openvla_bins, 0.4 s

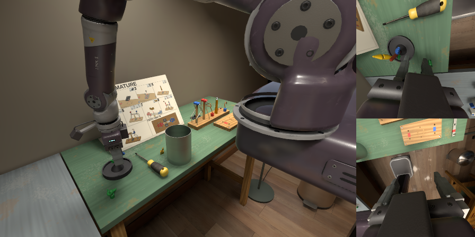R 344 -241 744, 4 90 43, 74 -32 59, 94. L -198 127 583, 2 84 55, 36 50 -79, 34. Base. Camera 466, -4 -90 -43

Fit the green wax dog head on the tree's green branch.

128 128 128 128 128 128 255 120 151 110 136 100 80 93 128 128 128
